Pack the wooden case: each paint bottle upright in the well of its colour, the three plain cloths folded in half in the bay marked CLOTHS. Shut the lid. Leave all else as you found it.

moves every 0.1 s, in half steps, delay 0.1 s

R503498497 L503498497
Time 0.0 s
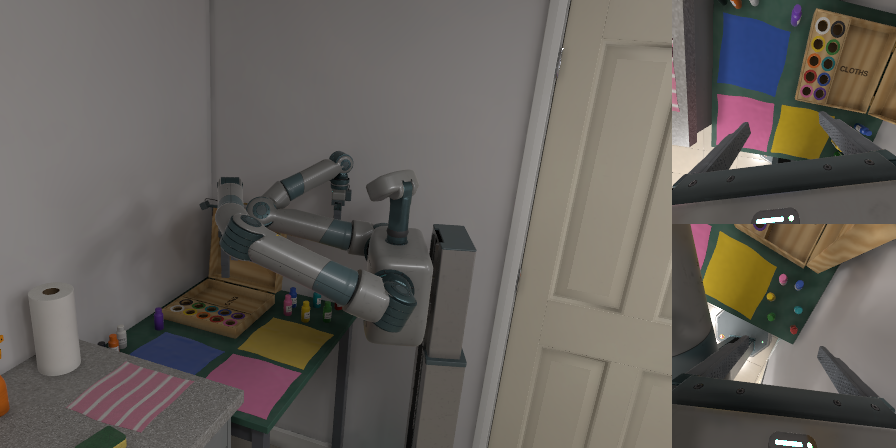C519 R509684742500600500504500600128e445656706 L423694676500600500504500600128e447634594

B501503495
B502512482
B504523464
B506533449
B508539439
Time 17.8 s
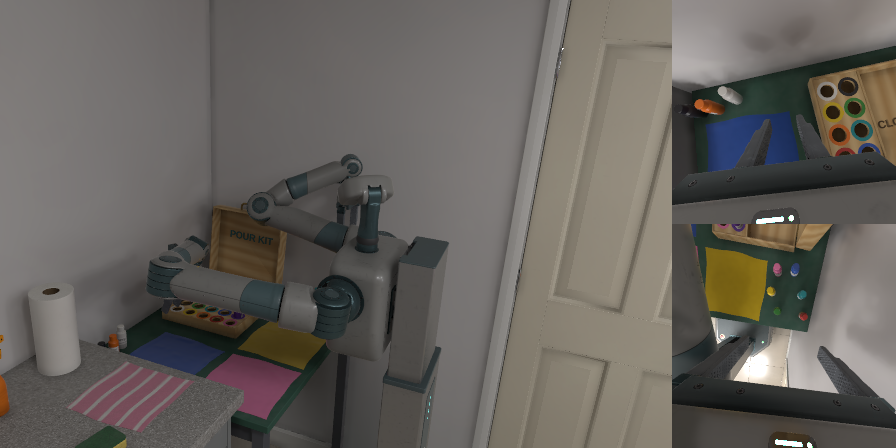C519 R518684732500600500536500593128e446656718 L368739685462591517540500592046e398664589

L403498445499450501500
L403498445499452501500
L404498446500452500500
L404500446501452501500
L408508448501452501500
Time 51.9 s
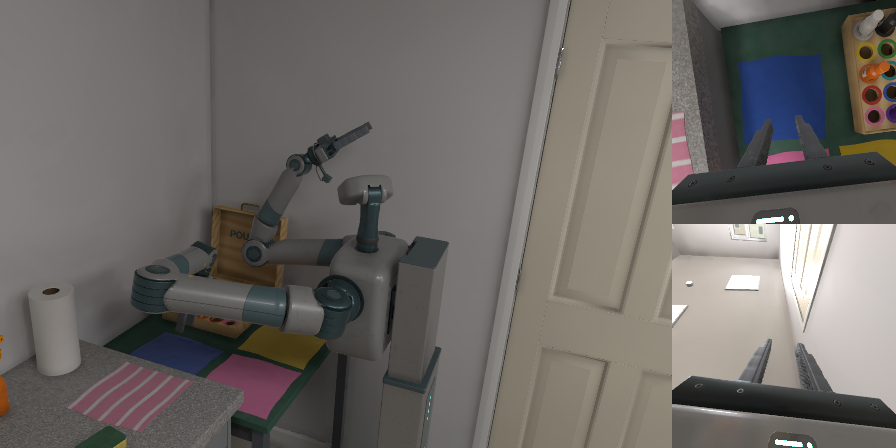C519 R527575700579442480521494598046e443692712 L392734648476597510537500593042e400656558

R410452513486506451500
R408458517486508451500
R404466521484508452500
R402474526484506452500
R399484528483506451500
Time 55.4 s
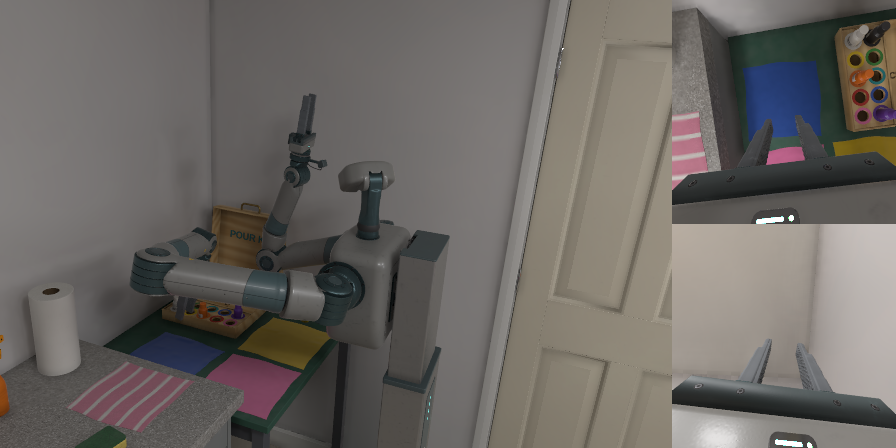C519 R480555712512401496528499596046e454704726 L392722648476597510537500593042e400645558

R503446500e501452499 L501444499e499452501
R503444500e501452499 L501444499e499450501
R503442500e501448499 L503442500e500446503
R504444499e501450499 L503444500e500448503
R504446499e500452497 L503444500e500450503
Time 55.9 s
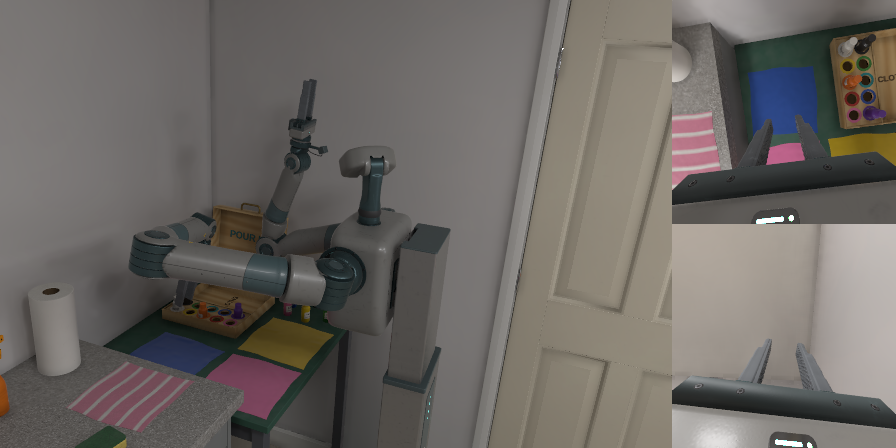C519 R480544712512401496528499596046e454693726 L392711648476597510537500593042e400634558

R504450499e502456496 L503450500e498454504
R503446500e502452496 L503446500e500450503
R503446500e503452497 L503446500e498450504
R504444499e503452497 L503444500e500448503
R506442500e501450499 L503442500e500446503
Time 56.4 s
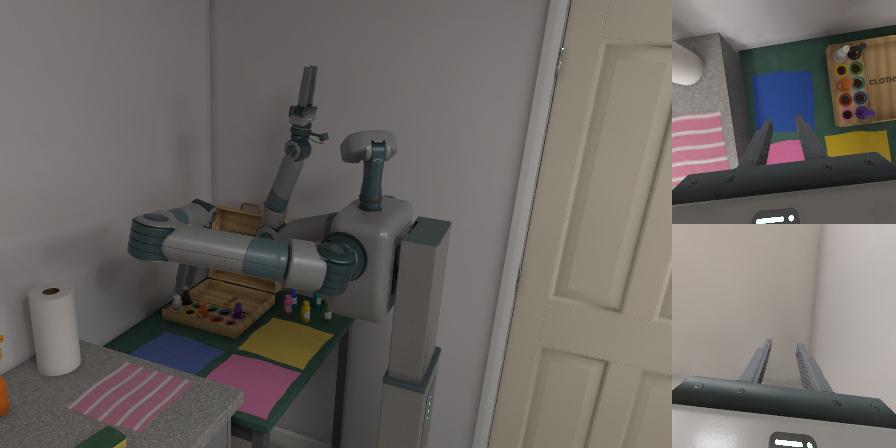C519 R480533712512401496528499596046e454682726 L392701648476597510537500593042e400624558

R506444500e501450499 L501442499e500446503
R503444500e501450499 L501444499e500448503
R503446500e503452497 L501446499e499450501
R503444500e502450496 L503444500e499448501
R504442499e500448497 L503440500e500446503
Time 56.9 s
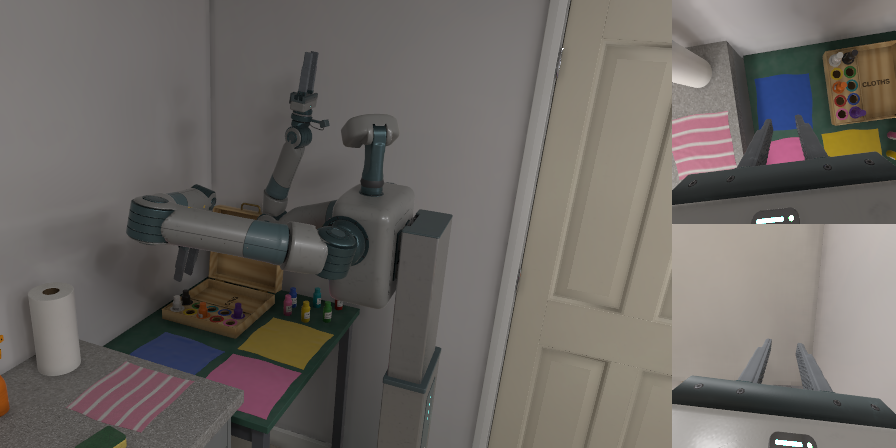C519 R480523712512401496528499596046e454671726 L392690648476597510537500593042e400613558

R504444499e500450497 L503442500e500448503
R504444499e500450497 L503444500e500450503
R504446499e501452499 L503446500e500450503
R503448500e503456497 L503448500e498452504
R503446500e503452497 L503444500e498450504
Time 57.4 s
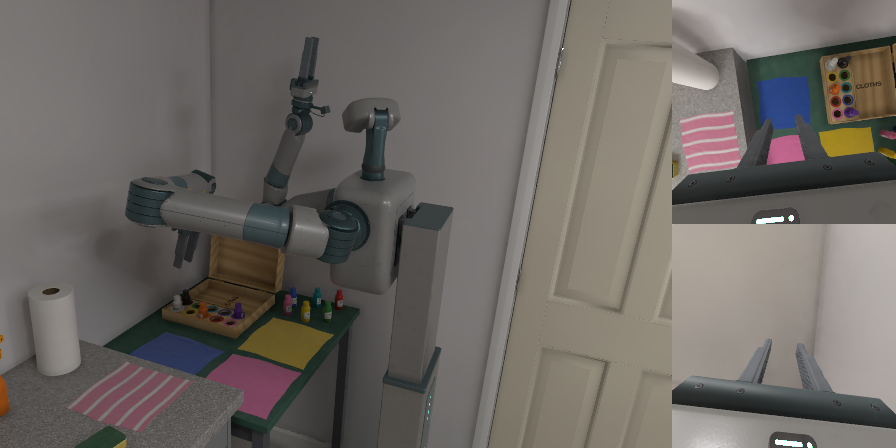C519 R480512712512401496528499596046e454661726 L392679648476597510537500593042e400602558

R506444500e503450497 L503442500e499448501
R506442500e500448497 L503440500e500446503
R506444500e500452497 L503444500e500448503
R504448499e502456496 L501448499e500452503
R503454500e504462496 L501454499e497454503
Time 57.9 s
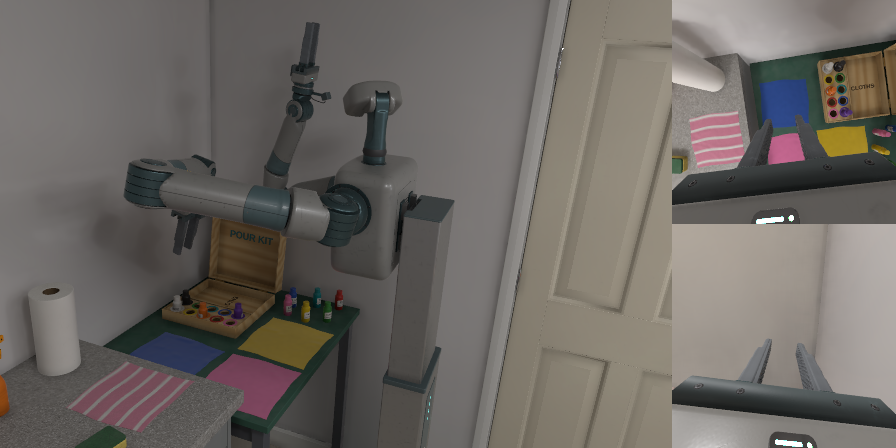C519 R480501712512401496528499596046e454650726 L392668648476597510537500593042e400591558

R503464500e506472495 L501464499e497462503
R504474499e506482495 L503474500e498474504
hold
hold
hold
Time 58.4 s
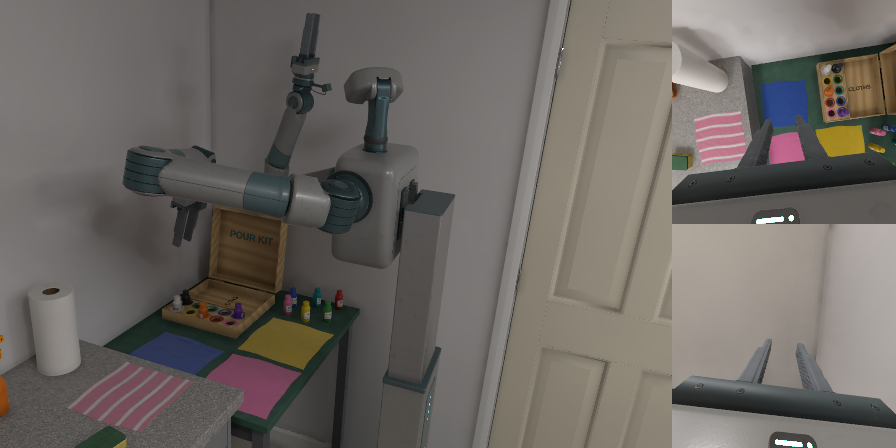C519 R480496712512401496528499596046e455644726 L392663648476597510537500593042e400584558

hold
R488502508498498494500
R469508517495498488500
R443520529490498480500
R423530539485500474500
R402544550479500465500
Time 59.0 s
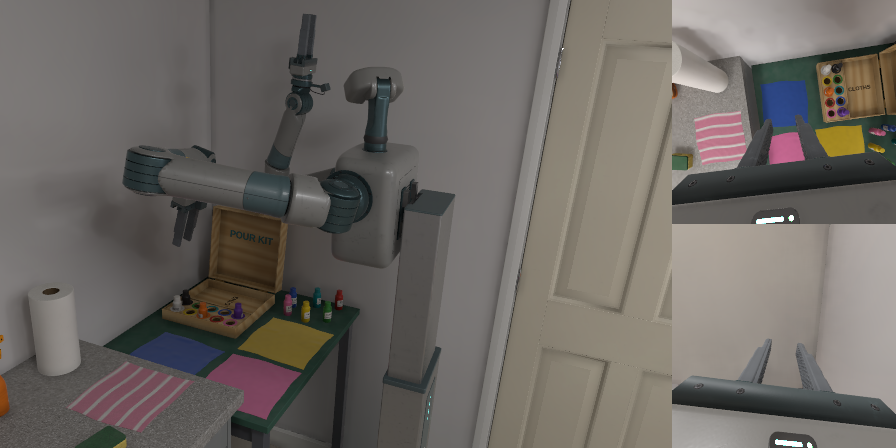C519 R476497713507400498527500596046e456646725 L392662648476597510537500593042e400584558

R388556554477498459500
R379570557476498455500
R379580557477498453500
R381592555477498453500
R385600554477498453500
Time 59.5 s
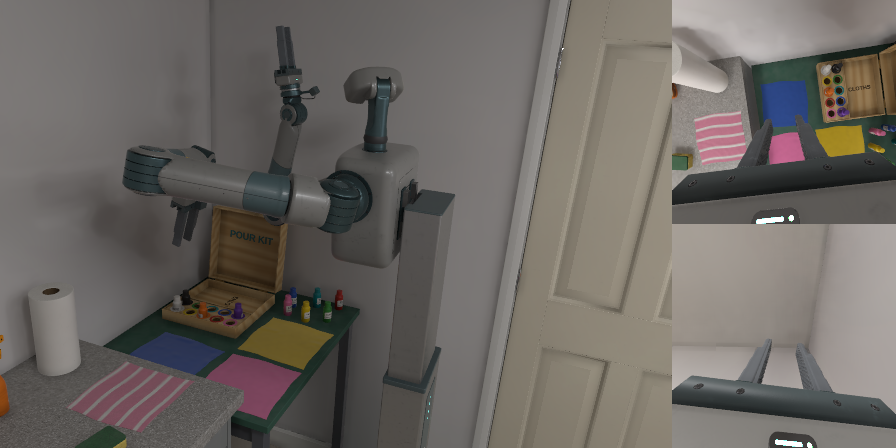C519 R454508724480403512527507596046e460657722 L392662648476597510537500593042e400584558

R389610553476500452500
R394616549476500452500
R401624545477500453500
R408630541479498455500
R414636539480498454500
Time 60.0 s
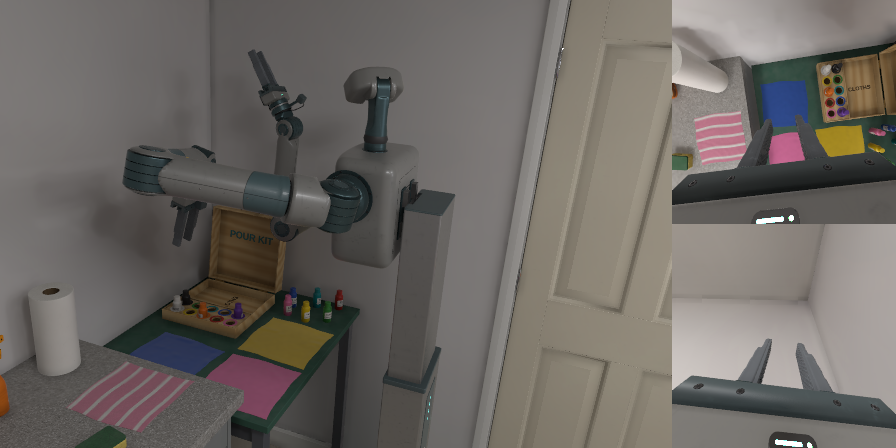C519 R431530734451417526529512595046e468670718 L392662648476597510537500593042e400584558

R423640537480500454500
R430644533480500454500
R437650529480500456500
R445654525480500456500
R451656523480500456500e557550486
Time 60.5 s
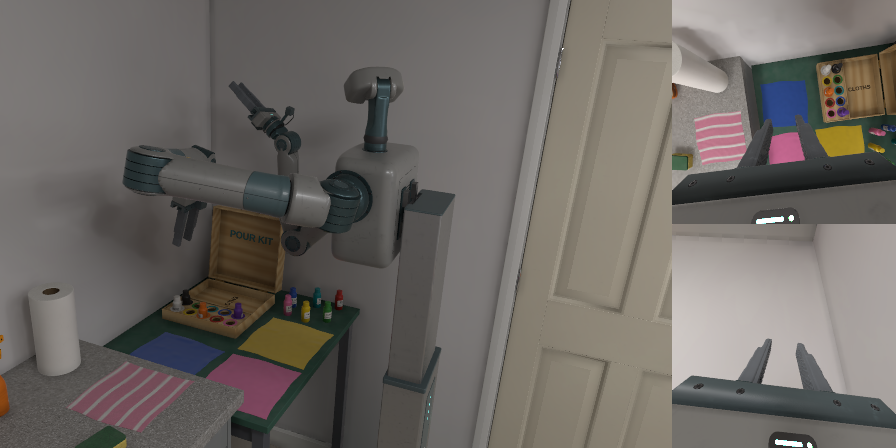C519 R415558741428440535533515593046e478681715 L392662648476597510537500593042e400584558

R461658519480500456500e559548491
R468662518483500457500e560546489
R478664514483498457500e562546485
R485664510483498457500e562544482
R493664507481498458500e563542481
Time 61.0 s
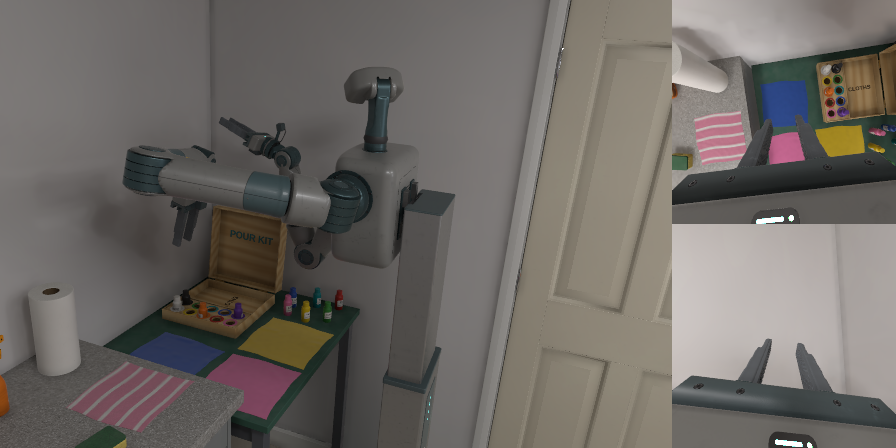C519 R406590745415468541538516591046e490692712 L392662648476597510537500593042e400584558

R498664504483500459500e565540480
R507664502483500459500
R514664498484500458500
R523664496484500458500
R532662493485500459500
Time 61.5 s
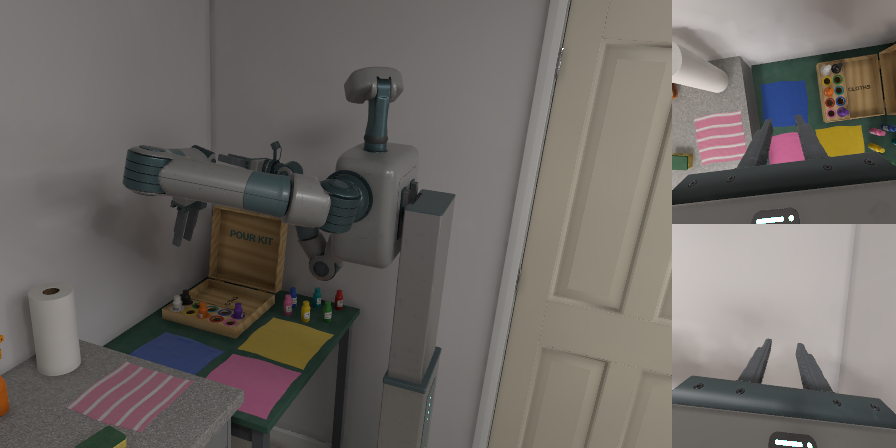C519 R406623746410498543542516590046e504700708 L392662648476597510537500593042e400584558

R539660492484500461500
R546658488484498461500
R553656487484498461500
R560654484485498462500
R566652481485500462500
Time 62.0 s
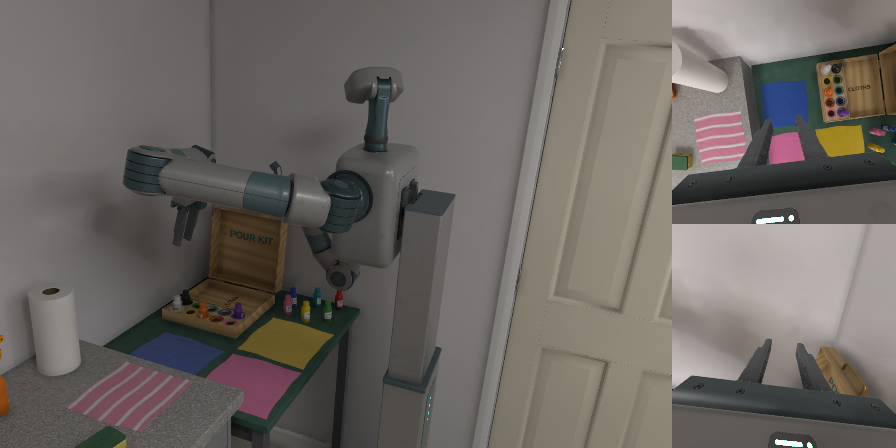C519 R413655744413526541545513588046e519706703 L392662648476597510537500593042e400584558

R572648479485500462500
R579644478487500461500
R586640477487498461500
R592636477485498462500
R598632474487500464500
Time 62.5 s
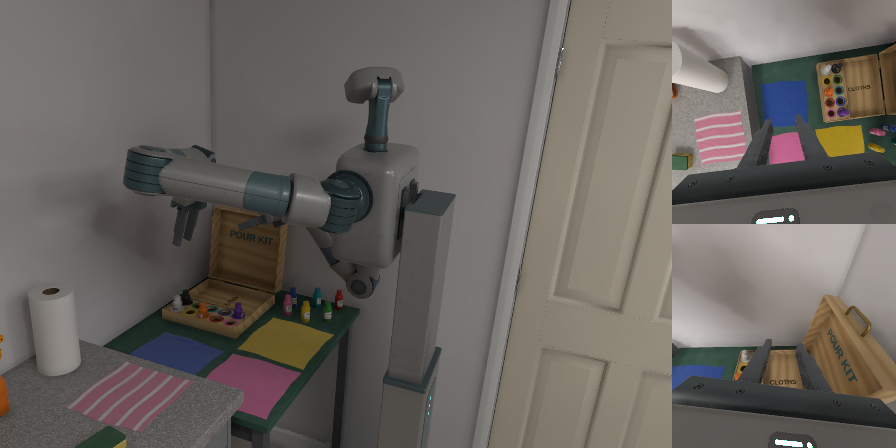C519 R427684740422551537547509588046e536710699 L392662648476597510537500593042e400584558

R602626473487500464500
R608622471488500465500
R614616471488498465500
R618610470488498465500
R616600471489498467500
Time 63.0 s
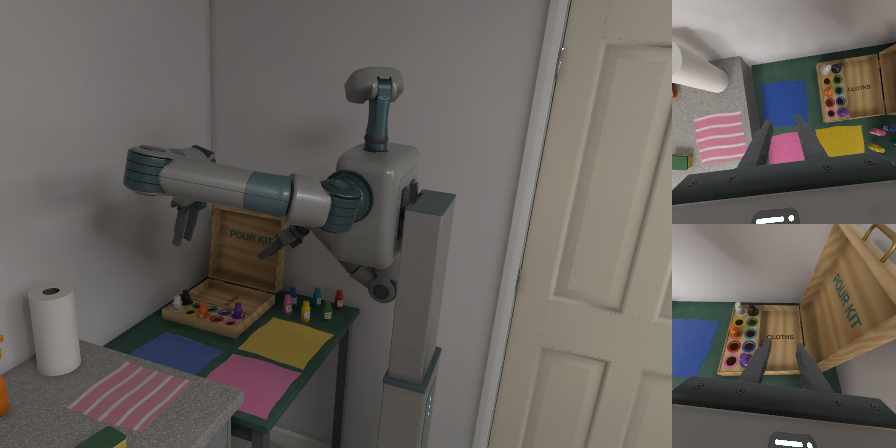C519 R446710735437571531549505587046e556710694 L392662648476597510537500593042e400584558

R611588474489500470500
R596572479491500475500
R580556482493500480500
R555536486
hold
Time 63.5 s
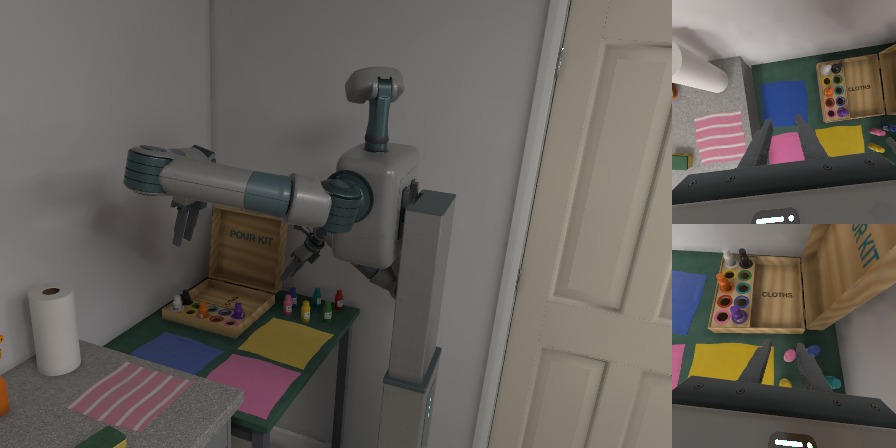C519 R467727731452584526549501587046e572708691 L392662648476597510537500593042e400584558

hold
hold
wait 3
R500498500
hold
hold
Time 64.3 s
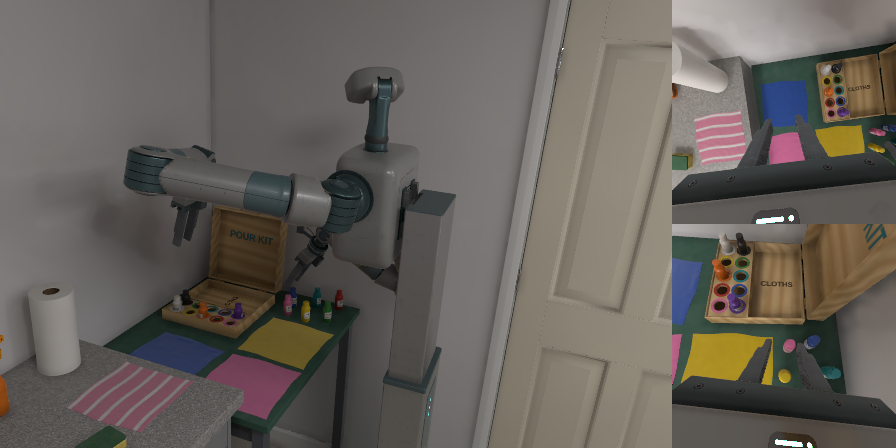C519 R470729730454585525549501587046e575707690 L392662648476597510537500593042e400584559

hold
hold
R511508498500500497500
R523520496498500494500
R539536492496500493500
R550548490495500488500
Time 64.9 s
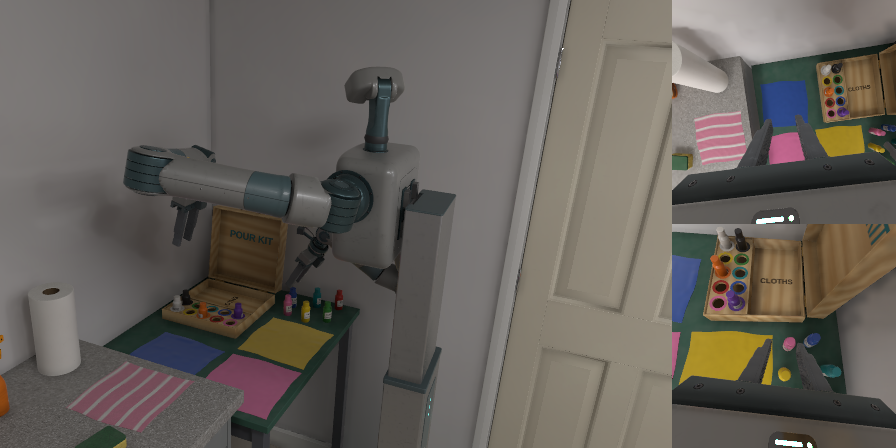C519 R472731729456586524549500587046e575707690 L392662648476597510537500593042e400584559

R559562488495500488500
R560574486494500487500
R550582490
R536582492496500493500
R523576493
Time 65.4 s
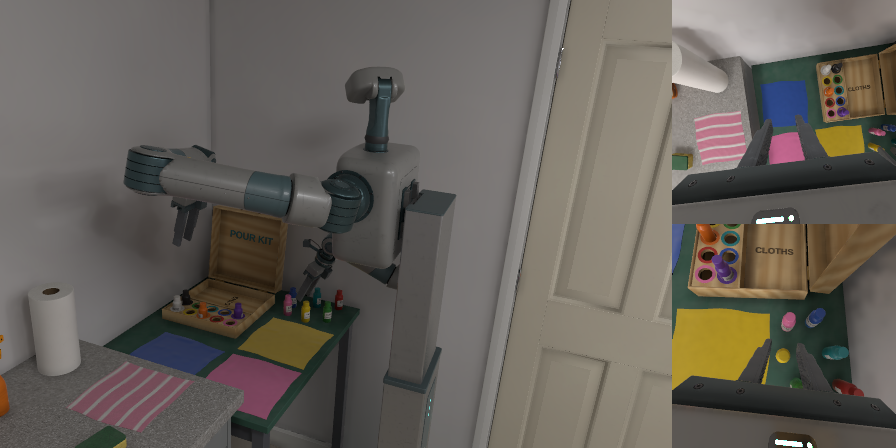C519 R482744727462590521549500587046e585704687 L392662648476597510537500593042e400584558

R514564495
R510550496
R506536498
hold
hold
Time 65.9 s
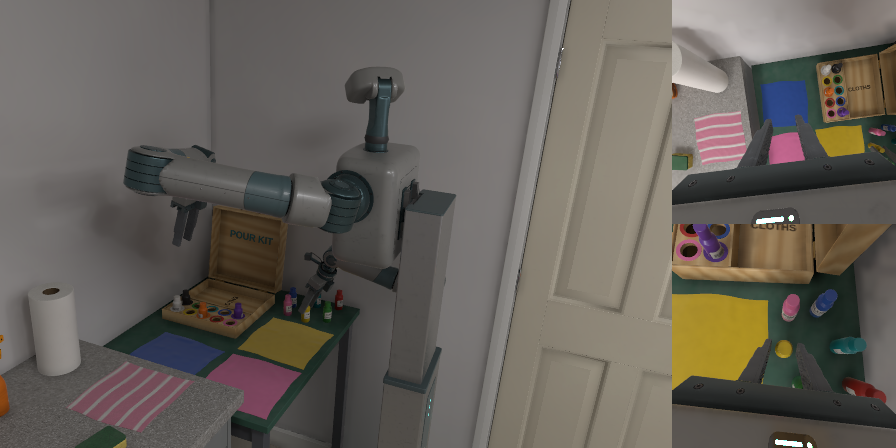C519 R484756727464591521549500587046e589702685 L392662648476597510537500593042e400584559

R503502500
hold
hold
R503500500500500500496
hold
R501500499500500500496
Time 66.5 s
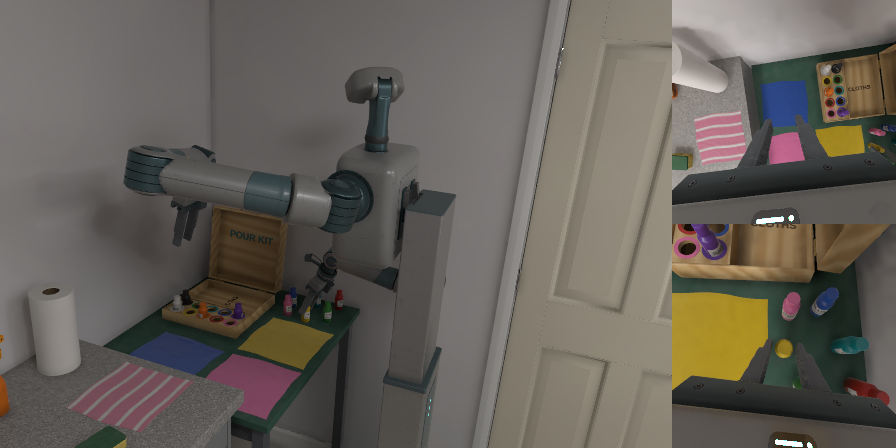C519 R484757727464591521549500587042e589702685 L392662648476597510537500593042e400584559

hold
R501498499501500501496
hold
R503498500500500500496
hold
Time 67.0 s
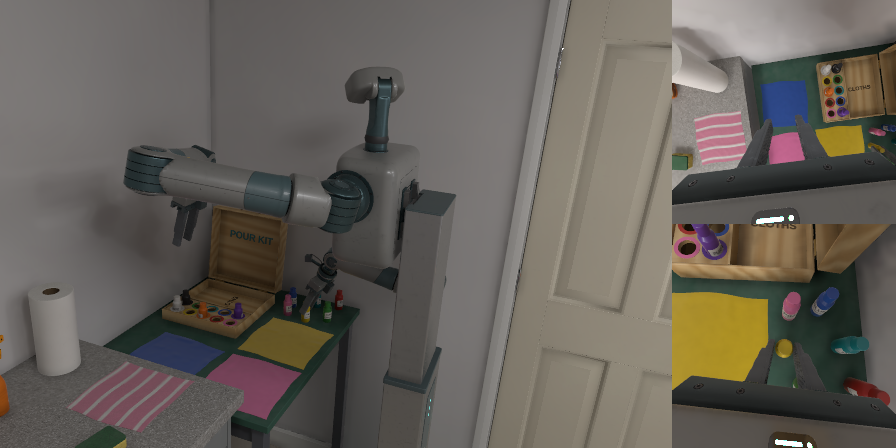C519 R484757727463591521549499587031e589702684 L392662648476597510537500593042e400584559

R500498500500500500496
hold
hold
hold
R503482500
R501462499500500500506
